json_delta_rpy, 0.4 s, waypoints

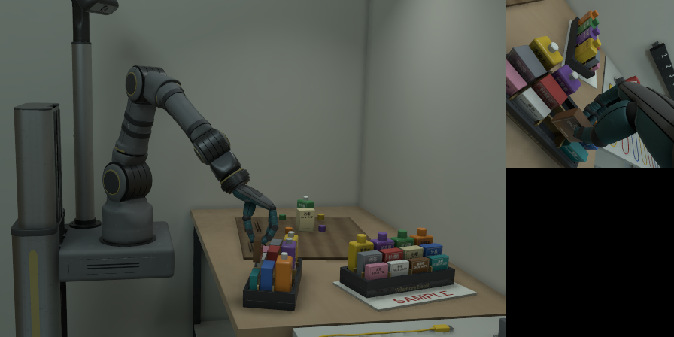R 333 -380 119, -5 -17 -98, 95 -32 1, 12, tips 13 26 105, 17 50 106, 4 50 106. Base. Camera 70 -1605 470, 19 97 -16, 98 -19 2

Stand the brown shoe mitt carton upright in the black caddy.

{"arm": {"position": {"x": 0.8, "y": 0.4, "z": -8.4}, "rotation": {"roll": -1.9, "pitch": 0.6, "yaw": -0.5}, "grip": 0.00, "thumb": {"thumb_x": 1.3, "thumb_y": 9.6, "thumb_z": -3.0}, "index": {"index_x": -0.3, "index_y": -6.5, "index_z": -2.0}, "middle": {"middle_x": 0.1, "middle_y": -3.1, "middle_z": -1.1}}, "base": {"forward": 0.0, "left": 0.1, "turn_left": 0.0}}
